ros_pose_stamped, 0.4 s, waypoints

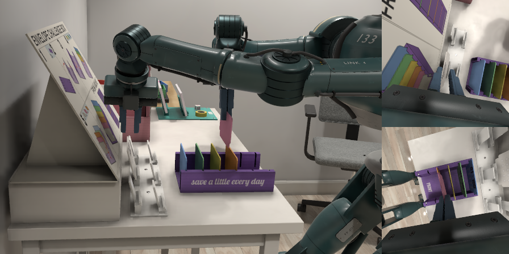R 401 -29 154, 2 25 -97, 100 0 2, 1. L 628 10 136, 2 -38 -92, -100 1 -2, 18. Base. Camera 630 999 414, -13 -95 -27, -99 13 4
right_pose: {position: {x: 0.4010, y: -0.0287, z: 0.1540}, orientation: {x: -0.699, y: -0.703, z: -0.098, w: 0.084}}
right_gripper: {position: 0.0014}
left_pose: {position: {x: 0.6283, y: 0.0100, z: 0.1359}, orientation: {x: 0.689, y: -0.698, z: 0.145, w: 0.129}}
left_gripper: {position: 0.0177}
base: {forward: 0.0000, left: 0.0000, turn_left: 0.000}

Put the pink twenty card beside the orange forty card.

right_pose: {position: {x: 0.3533, y: 0.0027, z: 0.1477}, orientation: {x: -0.699, y: -0.703, z: -0.091, w: 0.089}}
right_gripper: {position: 0.0004}
left_pose: {position: {x: 0.6291, y: 0.0104, z: 0.1357}, orientation: {x: 0.690, y: -0.698, z: 0.145, w: 0.127}}
base: {forward: 0.0000, left: -0.0002, turn_left: 0.000}
